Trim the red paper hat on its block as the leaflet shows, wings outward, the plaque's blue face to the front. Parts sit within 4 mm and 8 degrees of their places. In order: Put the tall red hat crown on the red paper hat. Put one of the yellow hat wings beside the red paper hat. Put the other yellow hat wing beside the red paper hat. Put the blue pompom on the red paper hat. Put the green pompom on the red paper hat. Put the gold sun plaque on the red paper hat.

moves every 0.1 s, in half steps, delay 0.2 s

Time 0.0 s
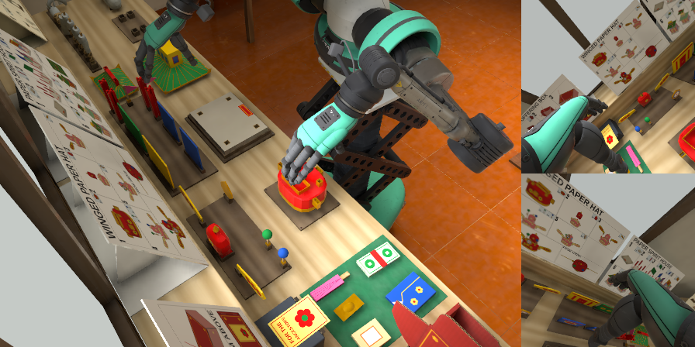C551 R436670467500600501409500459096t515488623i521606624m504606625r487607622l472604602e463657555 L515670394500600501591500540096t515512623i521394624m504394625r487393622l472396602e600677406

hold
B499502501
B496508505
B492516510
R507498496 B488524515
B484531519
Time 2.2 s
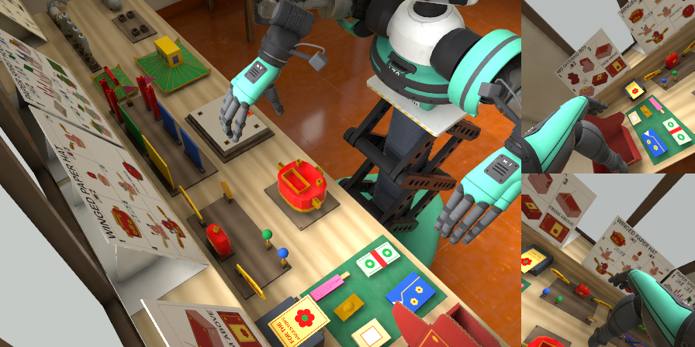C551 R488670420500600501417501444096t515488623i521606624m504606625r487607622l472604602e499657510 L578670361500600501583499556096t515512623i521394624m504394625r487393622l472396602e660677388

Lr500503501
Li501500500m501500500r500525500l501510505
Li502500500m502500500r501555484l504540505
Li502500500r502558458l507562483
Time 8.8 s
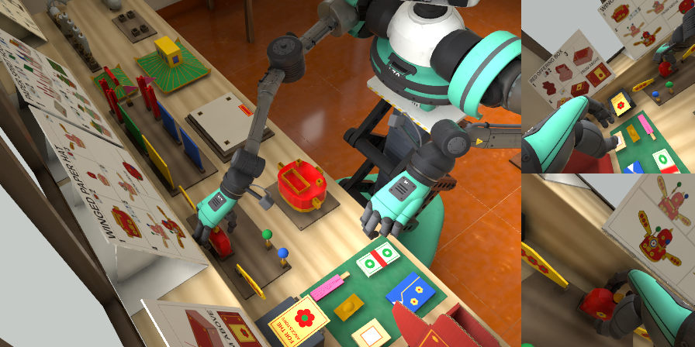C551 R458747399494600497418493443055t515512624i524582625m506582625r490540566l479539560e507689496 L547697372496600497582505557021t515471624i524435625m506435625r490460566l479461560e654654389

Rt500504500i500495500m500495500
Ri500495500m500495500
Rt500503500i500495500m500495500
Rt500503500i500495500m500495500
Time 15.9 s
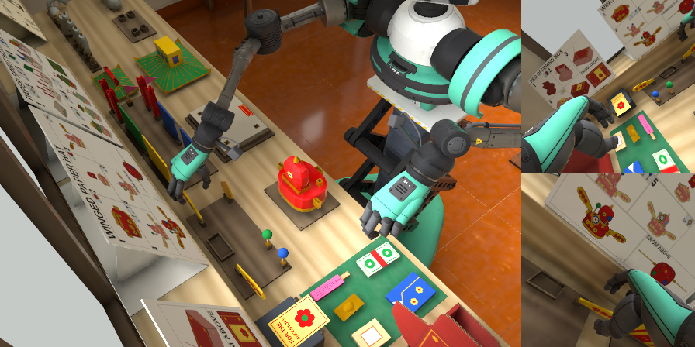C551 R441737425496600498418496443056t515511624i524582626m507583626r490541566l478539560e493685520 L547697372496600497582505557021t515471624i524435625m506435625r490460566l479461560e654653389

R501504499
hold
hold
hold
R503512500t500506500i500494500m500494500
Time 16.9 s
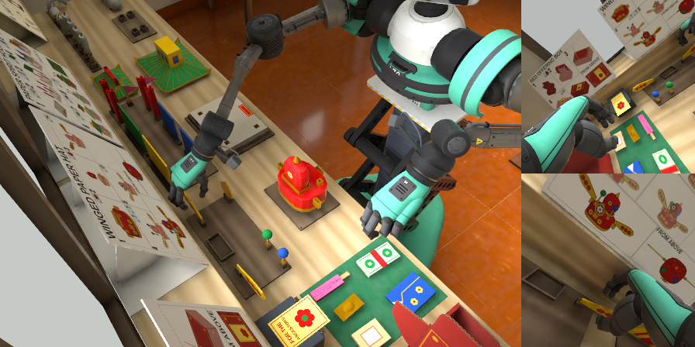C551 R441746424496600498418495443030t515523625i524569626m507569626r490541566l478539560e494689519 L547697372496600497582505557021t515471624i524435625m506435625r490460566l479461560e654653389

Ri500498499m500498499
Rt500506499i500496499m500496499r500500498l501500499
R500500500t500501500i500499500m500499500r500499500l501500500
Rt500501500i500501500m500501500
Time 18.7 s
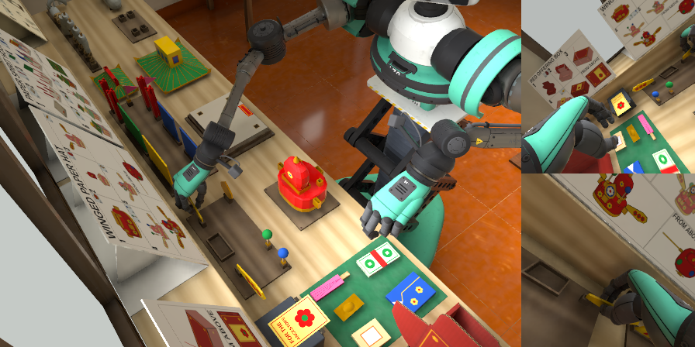C551 R441750424495600498418495443002t515538625i524556625m507554626r490540566l479539560e494691518 L547697372496600497582505557021t515471624i524435625m506435625r490460566l479461560e654653389

Rt501511496i499497498m499494497r500500498l500500499
Rt502518493i498494497m499491496r500500497l500500497
Rt502519493i498492497m499491496r500500497
Rm499491495r500500497l501500497
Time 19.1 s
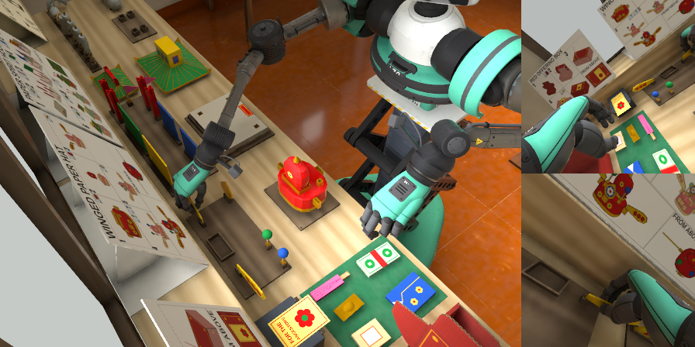C551 R441750424495600498418495443000t515540624i524555625m506554626r490540564l479539558e494691518 L547697372496600497582505557021t515471624i524435625m506435625r490460566l479461560e654653389

Rr500500497
Rr500500497l501501498
R500492500r500500497l500500498
R500482500
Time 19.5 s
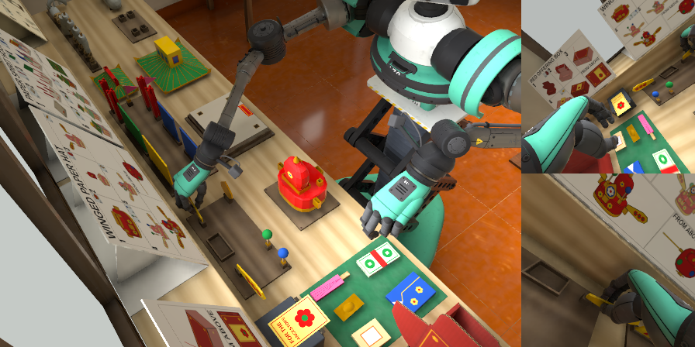C551 R441750424495600498418495443000t515540624i523555625m505554625r490540561l479540555e494691518 L547697372496600497582505557021t515471624i524435625m506435625r490460566l479461560e654653389

R499470501r500501497l500500498
R500460503
R504448504
R510438507t501517494m500491496r500501499l500501499
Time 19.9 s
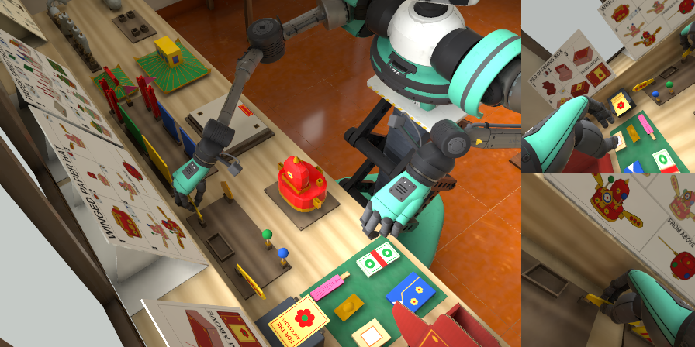C551 R441746424495600498418495443000t515540624i523555625m505554625r490541558l479540553e494689519 L547697372496600497582505557021t515471624i524435625m506435625r490460566l479461560e654653389

R532438519
R559442536
R581450551501500501500t501517493r499501499l500501499
R592456556
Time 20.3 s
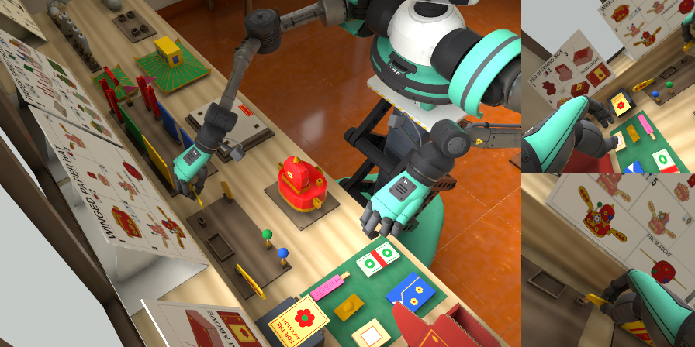C551 R447734428495600498418495444000t515540625i523555625m506554626r490541557l478541552e491684526 L547697372496600497582505557021t515471624i524435625m506435625r490460566l479461560e654653389

R598464559504500501500e491492565
R600466560
R601470559503500500500
R601472559503500500500
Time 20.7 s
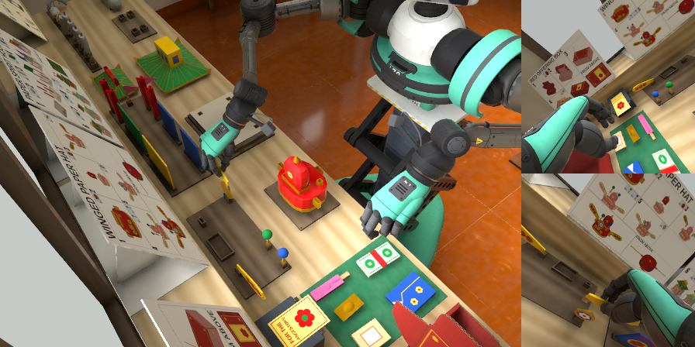C551 R468725441493600498418493444000t515540624i523555625m506554626r490542556l478542551e489682540 L547697372496600497582505557021t515471624i524435625m506435625r490460566l479461560e654653389

R600482560
R598492559503500500500
R588508552
R571526541
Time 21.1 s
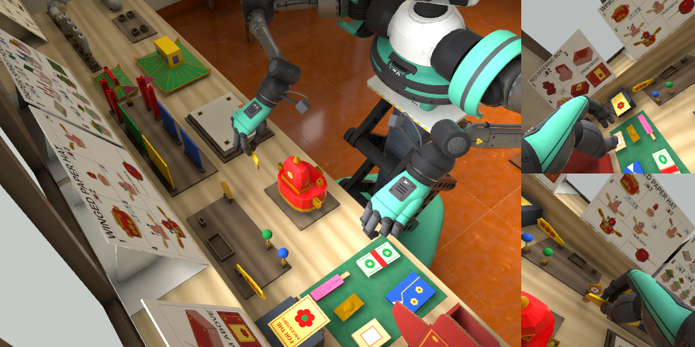C551 R488722453492600499418492444000t515540624i523555625m506554626r490542556l478542551e489680549 L547697372496600497582505557021t515471624i524435625m506435625r490460566l479461560e654653389

R545536528
R523534513
R507522504
R503510500
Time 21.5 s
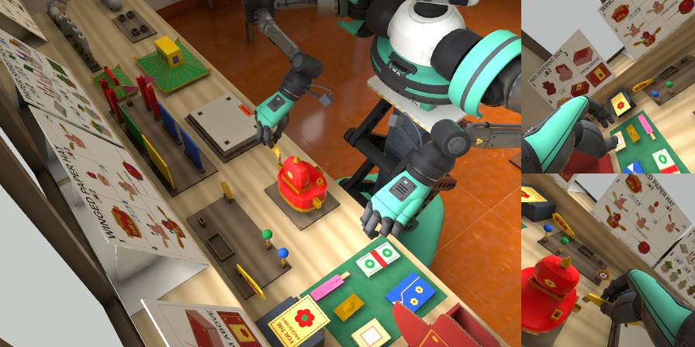C551 R496727458492600499418493444000t515540624i523555625m506554626r490542556l478542551e489683552 L547697372496600497582505557021t515471624i524435625m506435625r490460566l479461560e654653389

hold
hold
hold
hold
R499506501500492500500
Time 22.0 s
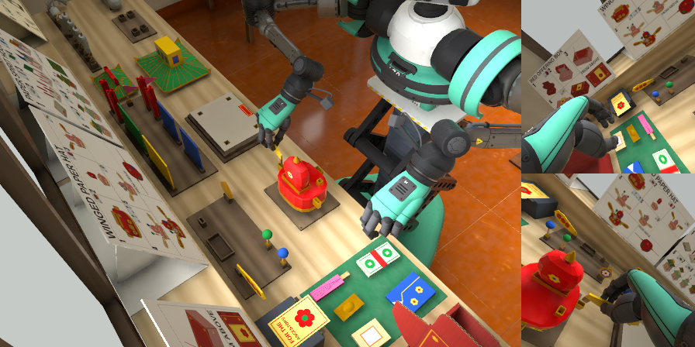C551 R496728458492600500418494444000t515540624i523555625m506554626r490542556l478542551e489683552 L547697372496600497582505557021t515471624i524435625m506435625r490460566l479461560e654653389

R499514501500484500500
R499522501
R501524501
R501524501
R500522500
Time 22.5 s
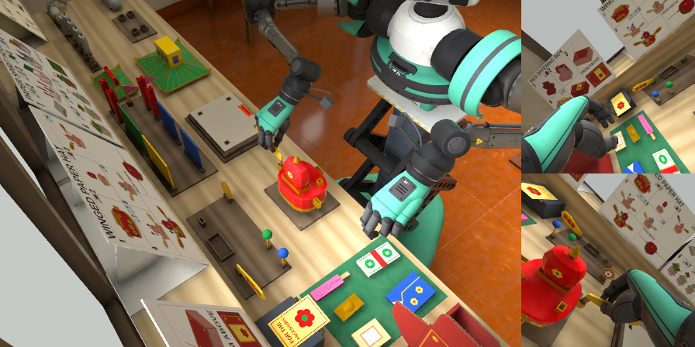C551 R496731458492600499422494438000t515540624i523555625m506554626r490542556l478542551e490684555 L547697372496600497582505557021t515471624i524435625m506435625r490460566l479461560e654653389

R500520500
R500516500
hold
hold
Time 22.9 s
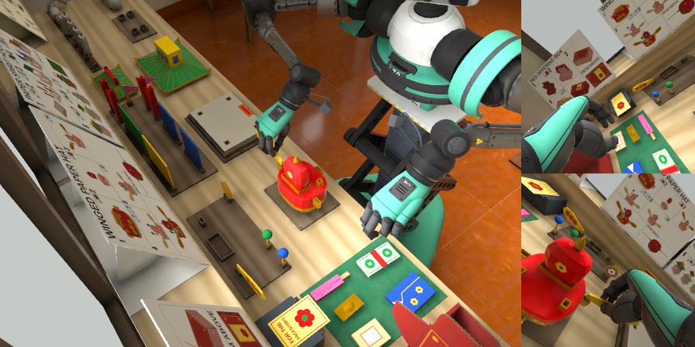C551 R496736458492600499422494438000t515540624i523555625m506554626r490542556l478542551e490686555 L547697372496600497582505557021t515471624i524435625m506435625r490460566l479461560e654653389

Rt500516493i499492496r500501499
hold
hold
R500500500t500509497i499496499m500496498 L509506503
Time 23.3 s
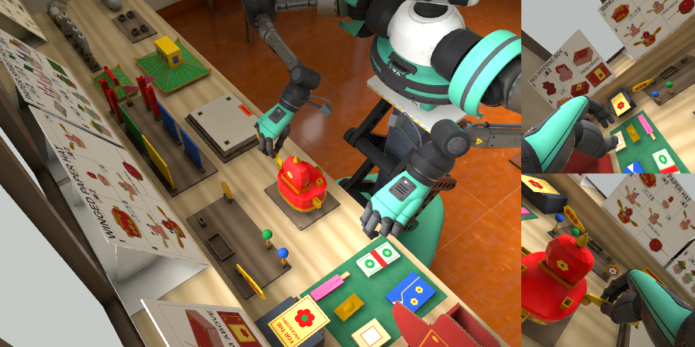C551 R496736458492600499422494438000t515540624i524554625m506554626r490543556l478542551e490686555 L547697372496600497582505557021t515471624i524435625m506435625r490460566l479461560e654653389

R500502500t500501500i500500501m500501500 L517516505
Rt500499500i500501500 L534536513
Rt500499500i500502500m500501500 L546550521
R500498500t500498500i499502500m500502500 L552562527e516702504
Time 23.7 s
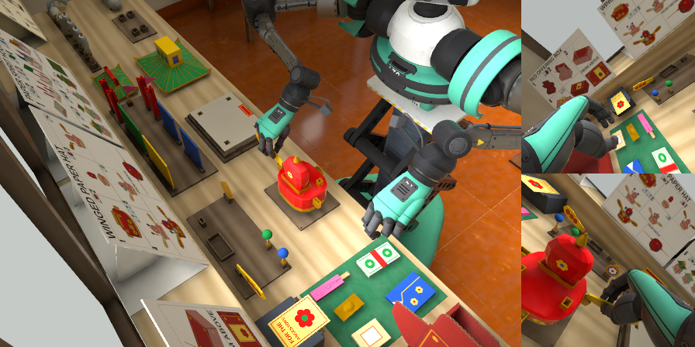C551 R496737458493600499422494438001t515539625i524555626m506555626r490543556l478542551e490686555 L549699373496600497582505557021t515471624i524435625m506435625r490460566l479461560e658661388

R500494500t500498500i499503500m500503500 L553566525e511694529
R500490500t500492500i500508500m500509500r500499502l500499503 L539566511e513626536
R501482501t500491500i501508500m500509500r500498506 L498556490e503532511
R500478503r500499505l501498506 L464542477e492458482
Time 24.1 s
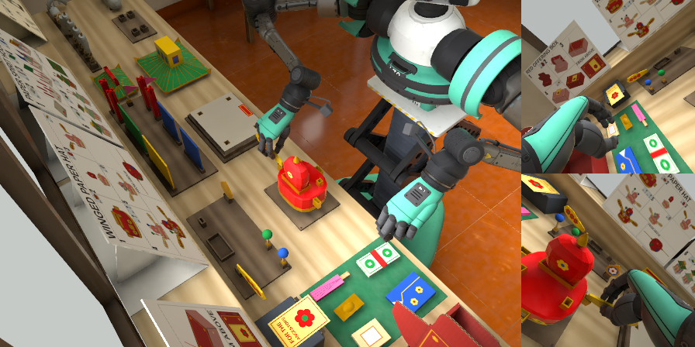C551 R496736458492600499422494438009t515535625i523560625m506559626r490542556l478541551e490686555 L559712377495600497582506556022t515471624i524435625m506435625r490460566l479461560e661697392

R496476502m500502499r500499503l501499503 L457522479e488426472
R494478503r500498503l500500503 L463508487e482436475
R496478504r500498503l500500502 L469500490e477468481
R497478506r500499503 L469498490499498501500e464520486
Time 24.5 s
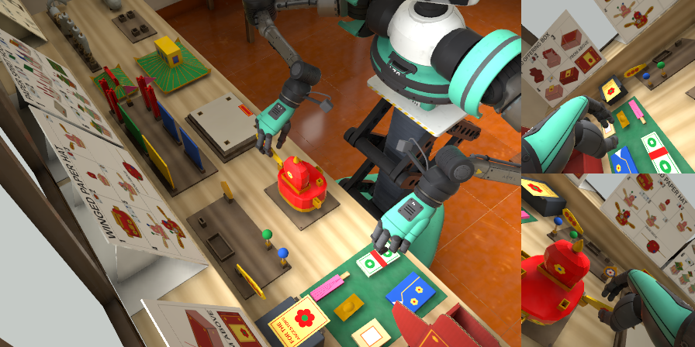C551 R495732458492600499422494438022t515528625i524565625m506565625r490540562l478540556e490684555 L552718374496600497583505556022t515471624i524435625m506435625r490460566l479461560e659687388

R496476504l501500501 L466498493e454552490
R495478506r500501501l501500501 L463502496e447560492
R481456518499500499500r500501501 L439502495e420566491
R467434535500502497500r500501501 L409504495
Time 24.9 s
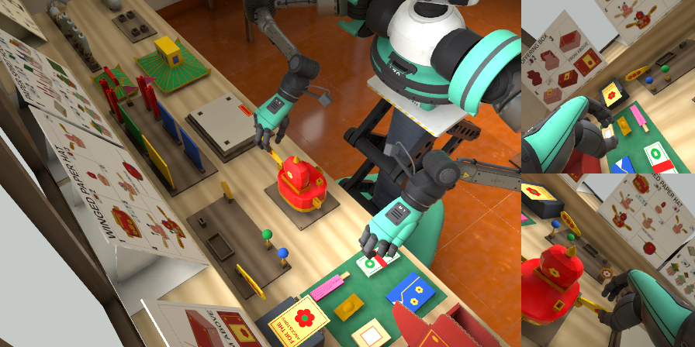C551 R495728459492600499422494438022t515528625i524565625m506565625r490539565l478540558e490682557 L546718373496600497582505557022t515471624i524435625m506435625r490460566l479461560e650694386

R452414548499504499500l500499501 L387502498500500500500
R448414553500504497500 L383504503
R447416554500504497500 L383504505
R447420557500504497500 L383504505
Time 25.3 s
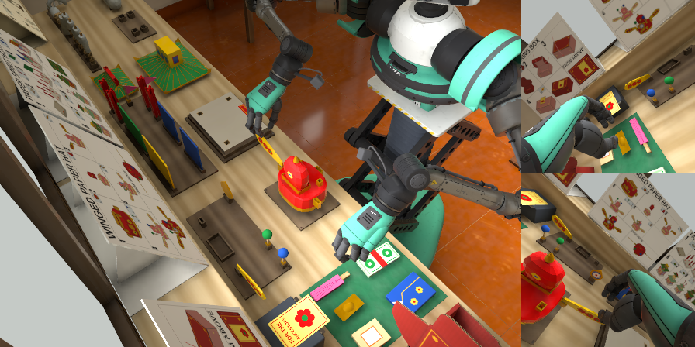C551 R488714466493600498421494439022t515528625i524565625m506565625r490540566l479539559e492676567 L528719372496600497582505556022t515471624i524435625m506435625r490460566l479461560e626706385

R444426560499504499500 L384506504
R438432563 L384510504
R436442566499502499500 L384514504
R436452566 L386520505
